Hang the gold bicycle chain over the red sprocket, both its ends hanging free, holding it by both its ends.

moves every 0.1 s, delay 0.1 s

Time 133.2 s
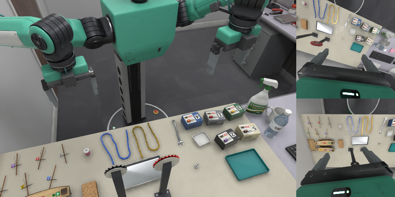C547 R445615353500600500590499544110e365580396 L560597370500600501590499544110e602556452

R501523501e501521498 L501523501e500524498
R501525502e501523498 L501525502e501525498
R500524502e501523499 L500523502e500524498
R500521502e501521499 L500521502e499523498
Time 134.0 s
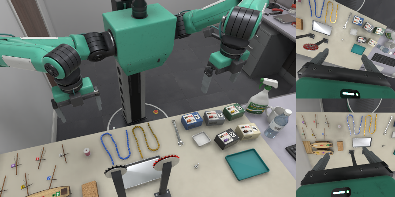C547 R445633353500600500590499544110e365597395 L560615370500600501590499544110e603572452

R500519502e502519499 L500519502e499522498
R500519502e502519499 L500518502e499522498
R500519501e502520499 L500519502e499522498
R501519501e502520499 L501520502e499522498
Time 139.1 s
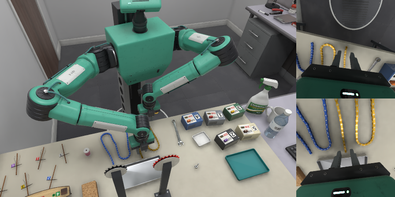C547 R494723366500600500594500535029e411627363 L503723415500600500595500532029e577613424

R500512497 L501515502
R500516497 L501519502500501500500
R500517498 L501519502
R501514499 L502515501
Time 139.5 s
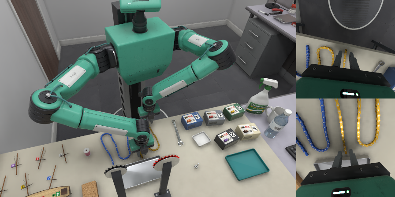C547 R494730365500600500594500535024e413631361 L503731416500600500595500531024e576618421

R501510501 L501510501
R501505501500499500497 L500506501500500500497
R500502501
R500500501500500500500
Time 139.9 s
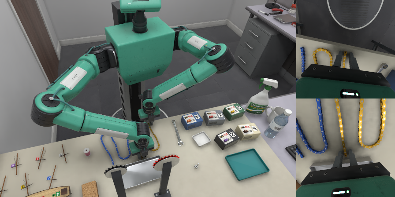C547 R494733364500600500593500536021e414633361 L504733416500600500595499531021e575620421

hold
R500499501500500500479 L500502501499500500479
hold
L501500500500500500507
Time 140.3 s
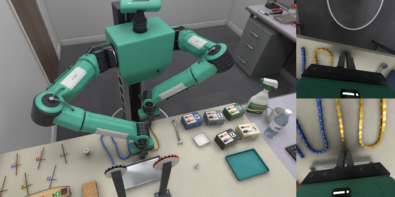C547 R494733364500600500593500536007e413633361 L503733416500600500595499531007e575620421

hold
hold
L500499502
hold
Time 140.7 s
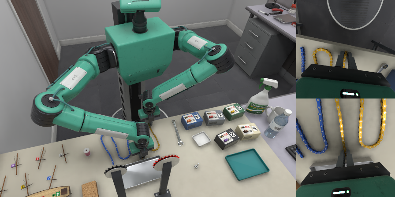C547 R494733364500600500593500536007e413633361 L504733416501600501595499531014e575620421

L500499501500500500486
hold
hold
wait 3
R500496501 L501496501499500500500
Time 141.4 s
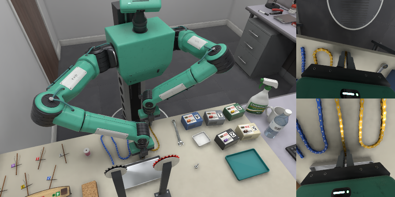C547 R494733364500600500593500536007e413633361 L504733416501600501595499531007e575620421

R500492501499501499500 L501492501
R499486502499502499500 L501486501498501499500
R498480502499503498500 L502481501498502498500
R497473501499503497500 L503474500497503498500
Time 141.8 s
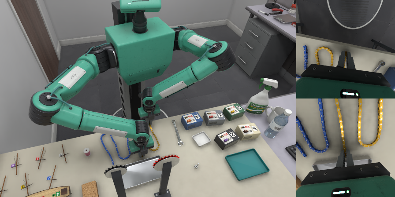C547 R494728365502600499594499533007e410630362 L504728416502600498596499530007e576616422

R496467502499504497500 L504468499497503498500
R496460503498506496500e479484510 L506462499496504497500
R495455503498507495500e475482513 L507457499495505496500
R493450503498508493500e471483516 L508451497493506495500e505464522
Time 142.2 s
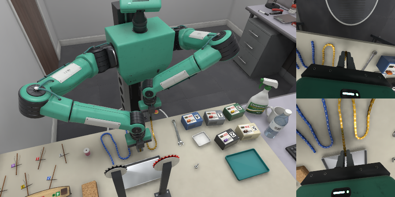C547 R492712365508600496596493526007e401624367 L506713414506600492597496524007e578604428

R492447503497509493500 L509448497493507495500e506464525
R491445503497509492500 L510447496492507494500e508466527
R491446503497510492500 L511448495492508494500e508470527
R491446502497511491500 L512448493492508493500e508471528
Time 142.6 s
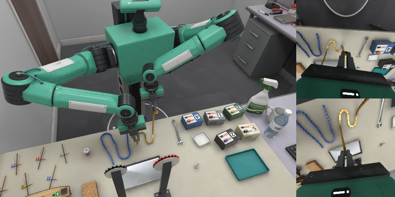C547 R488689366519598490598482513007e386618376 L510691412512597480599491514007e581589440

R491446502496511491500 L513447492491508493500e509473529
R490446502496511491500 L513447492490508493500e510476530
R490446501496512491500 L513446491490509493500e511479530
R491445500497512490500 L514447489491509493500e511482530
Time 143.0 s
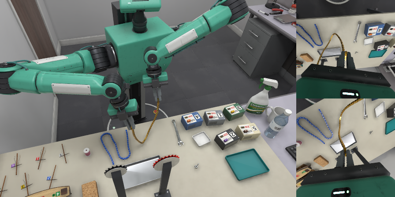C547 R484669366529594482596471500007e377617383 L515671408517593467599483504007e585580450

R492445498497512490500 L515447487491508493500e511485529
R492446496496512490500 L515447486490508493500e512487527
R493447495496512490500 L516447485490509493500e512490525
R493448494496512491500 L516448483490509493500e512492523
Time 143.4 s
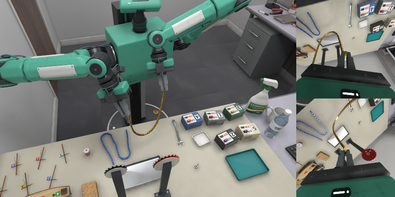C547 R480646365538588471589456485007e370616390 L521649402520585452596474494007e590573462

R494449493496511491500 L516450481490508493500e511495520
R494450490496511490500 L517451478490508493500e511498517
R495451487496512490500 L518451476490509493500e511500514
R496454484496512490500 L518453473490509493500e510501510
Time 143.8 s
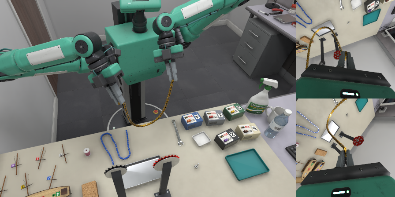C547 R477625360545580459578443474007e367613394 L528628393521576438592463486007e595571471

R498456482496511490500 L519456471490508493500e509502506
R499459478496511490500 L520460467490508493500e509505502
R500462475496512491500 L520462464490508494500e508506499
R502466472496512491500 L520465462490509494500
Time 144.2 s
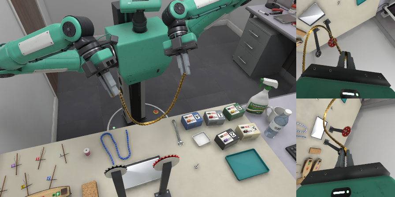C547 R476605350547570446562430464007e369608395 L536608376519563425585451480007e600573474

R504469469495512490500 L519468460490509493500
R506473465495512490500 L519473457490509493500
R507477462496512490500 L518477455490509493500
R509482462496511490500 L518480456490508493500e503511485
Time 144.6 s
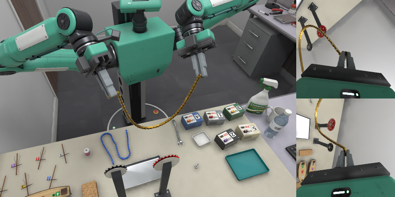C547 R477594335546560434544420459007e374604393 L544597357514551415576440476007e603577469

R509485464496510491500 L516484459490507494500e502510485
R508488469496509492500 L513487465491507495500e502511485
R508490473497508493500 L512490470493506496500
R507493478497507494500e511494495 L510492476494505496500
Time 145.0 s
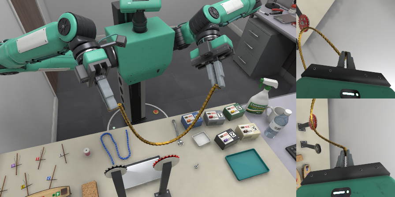C547 R480589320543551425529414457007e379601390 L549592341508540409569432476007e603581464

R506496482498505495500e509495496 L508495481495504497500
R504497489498503497500 L505496487496503498500
R502497494499502498500 L502497493
R501498498 L501498498
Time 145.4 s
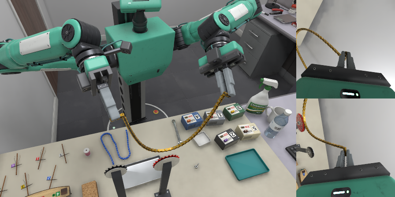C547 R482588313541548422522412458007e382600389 L552590334505535406566428477007e603584460

hold
hold
hold
hold
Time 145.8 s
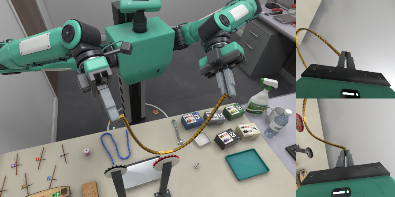C547 R482588313541547422522412458007e382600389 L552590333505535406566428477007e603584460

hold
hold
R501498503 L501498503
hold
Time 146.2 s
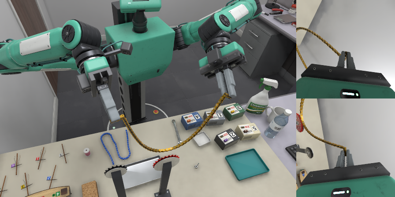C547 R482588313541547422522412458007e382600389 L552590334505535406566428477007e603584460

hold
hold
R500499502
hold
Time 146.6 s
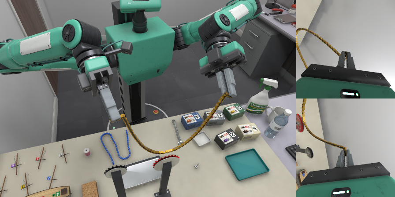C547 R482588313541547422522412458007e382600389 L552590334505535406566428477007e603584460

hold
hold
hold
hold
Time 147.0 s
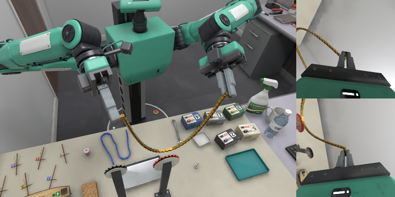C547 R482588313541547422522412458007e382600389 L552590334505535406566428477007e603584460

hold
hold
hold
hold
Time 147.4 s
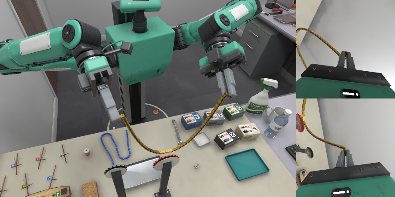C547 R482588313541547422522412458007e382600389 L552590334505535406566428477007e603584460

hold
hold
hold
hold
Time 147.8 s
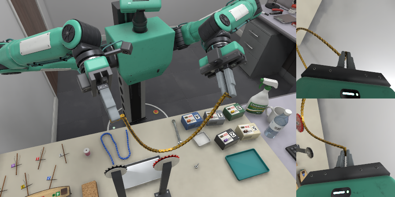C547 R482588313541547422522412458007e382600389 L552590334505535406566428477007e603584460

L500500502
R500499502
R500500501 L501501502
R500502500 L502502502
R500503500 L502504501
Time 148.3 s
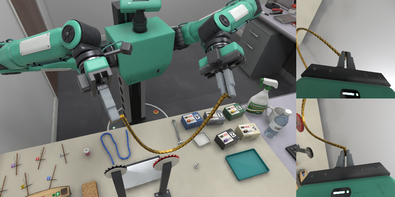C547 R482589313541547422522412458007e382600389 L552591334505535406566428477007e604584460

R500505500 L501505501
R501507500 L500508501
R503511500 L499512501
R505515501 L497517500
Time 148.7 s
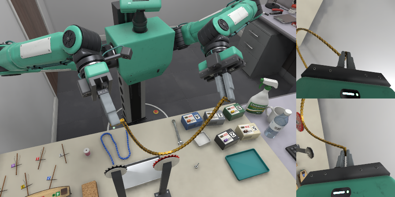C547 R482592312541547422522412458007e381602388 L552595333505534406566428477007e604585460

R507520503 L494521500
R509526504 L491526499
R512531505e502505496 L489530498
R513534505 L488535498
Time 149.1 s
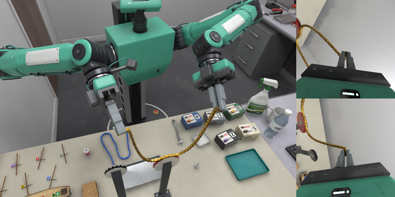C547 R486604313541547422522412458007e381604387 L548606332505535406566428477007e604588456

R514537506501500501500 L487538498501499500500
R514541506 L488541498
R513543505 L488544497501500500500
R511546505501500500500e504510491 L489546498
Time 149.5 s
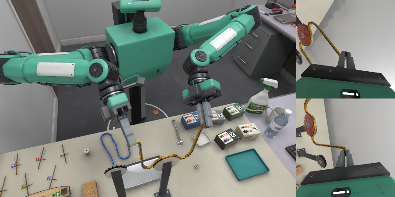C547 R491619314540548422522412457007e382607384 L543622331506536407566428477007e603592451

R510548505e504511491 L491548499501500500500
R508550505501500501500e504513490 L493551500
R506552504e504515490 L495552500501500500500
R504552502501500501500e504516490 L497552500501500500500
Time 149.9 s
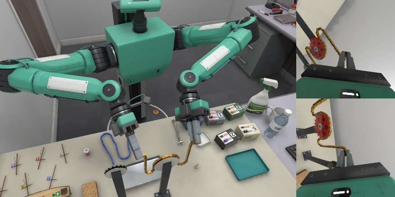C547 R495643315540550423523413456007e383614380 L539646330506537407566429476007e603604442

R503552502502500500500e506519489 L498553501502500500500
R503553503502500500500e506519489 L498553501
R502553502502500501500e507518489 L499554501502500500500
R502553502502499502500e510520488 L499554501503500500500
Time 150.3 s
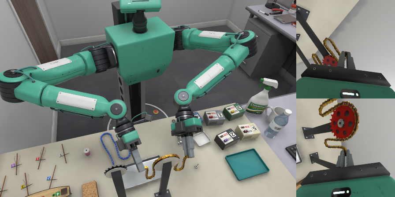C547 R496663316539552424523414454007e384620376 L538666330506539408566429474007e604613437

R503553503502500502500e509518488 L498553501503500501500
R504553503503500501500e514520487 L496553501503500501500
R505552503504500502500e515519487 L496552500504500500500
R505548503504500502500e516517488 L496549500504500500500
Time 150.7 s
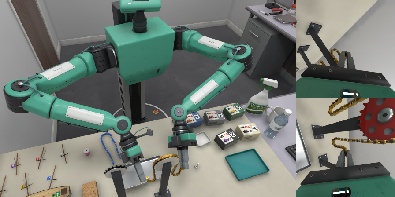C547 R498690316538557427526418450007e390630370 L537692329506544410566431470007e602630430

R506544504503500502500e516515489 L495544501504500501500
R505536503503500501500 L496536501503500500500
R504528503502500501500 L497528501503500500500
R502518502502500501500 L497519501
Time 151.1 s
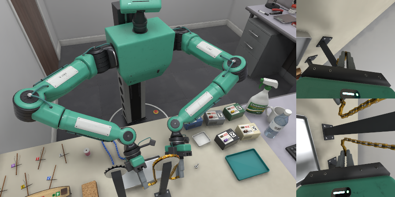C547 R499705317537560429527420446007e394635367 L535707329505548413566433467007e600638427

R502511502 L498511501501500500500
R501505502 L500504501
hold
hold
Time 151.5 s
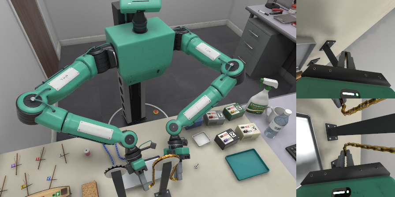C547 R500710317536562430528421445007e396637366 L534712329505550413566433466007e598642426

hold
L501499501
hold
L501499500
R501498500
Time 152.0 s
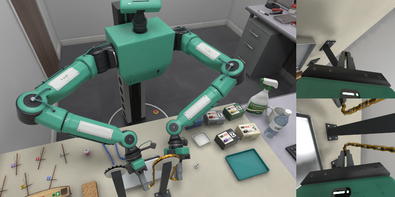C547 R500710317536562430528421445007e396637366 L534712329505550413566433466007e598642426

hold
hold
R500499502
R500499502500500500510 L500499502500500500510
R500499501500500500508 L500499502500500500508
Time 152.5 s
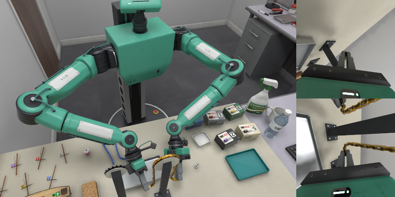C547 R500709317536562430528421445007e396637366 L534712329505550413566433466007e598642426

hold
hold
R500499502499500501509 L501499501500500500509
L501499502
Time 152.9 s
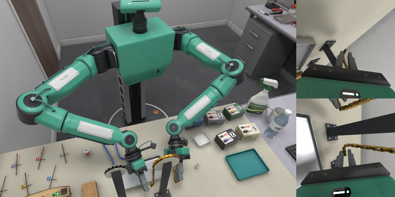C547 R500709317536562430528421445017e396637366 L534712329505550413566433466015e598642426

R500500503500500500508 L500500503500500500513
R498502506 L500502507
R495503510500500500503 L500503511500500500504
R492501515 L501501517
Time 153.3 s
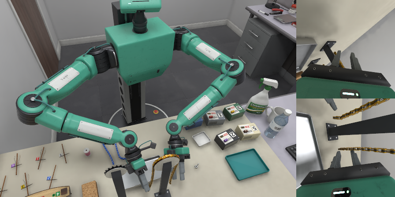C547 R499710318536562430528421445035e395638366 L534713330505550414566433466036e599642426

R489497520e484511506 L500497524
R486489527e479507509 L498489531
R483481532e477500512 L497482535
R482475535e476495514 L497476539
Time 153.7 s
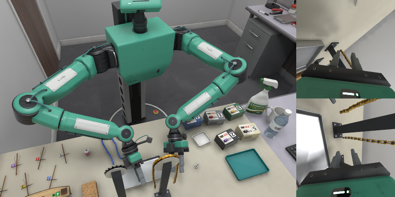C547 R495709326536562430529421445035e389641369 L534712339505550414566433466036e602641429

R482474536e478493514 L498474541
R483475533e480493514 L497475538
R486478528e484495512 L498479532
R490485521 L498485523
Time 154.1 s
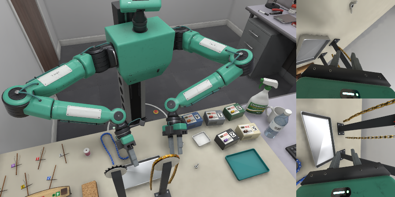C547 R487699340536561430528421446035e379638375 L533702355505550413566433466036e608633433

R494490513 L499489514
R497495507 L500495507
hold
hold
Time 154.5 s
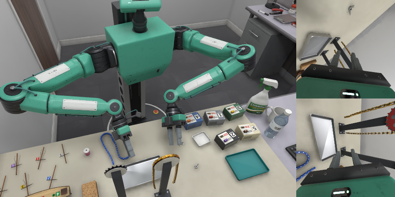C547 R484694346536562430528421445035e375638379 L532697362505550414566433466036e609629436

hold
L500499502
hold
L499499502
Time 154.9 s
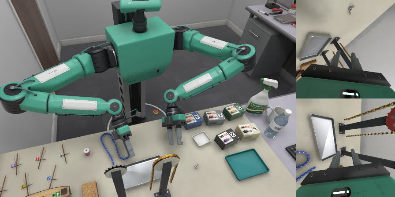C547 R484694346536562430528421445035e375638378 L532697362505550414566433466036e609629436

hold
L500499502
hold
hold
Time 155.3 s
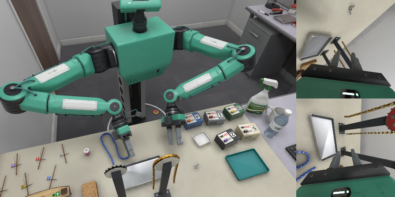C547 R484694346536562430528421445035e375638378 L532697362505550414566433466036e609629435

hold
hold
hold
hold
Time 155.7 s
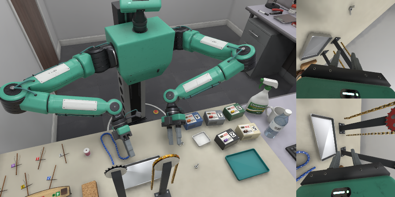C547 R484694346536562430528421445035e375638378 L532697362505550414566433466036e609629435

hold
hold
hold
hold
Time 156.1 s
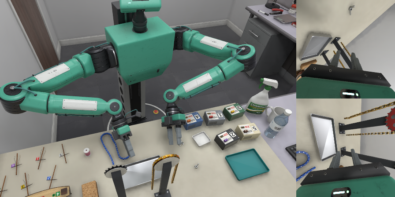C547 R484694346536562430528421445035e375638378 L532697362505550414566433466036e609629435

hold
hold
hold
hold
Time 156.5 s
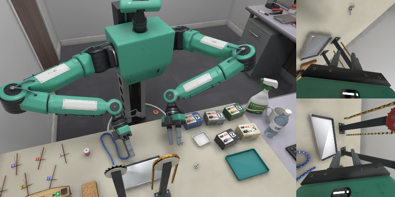C547 R484694346536562430528421445035e375638378 L532697362505550414566433466036e609629435

done
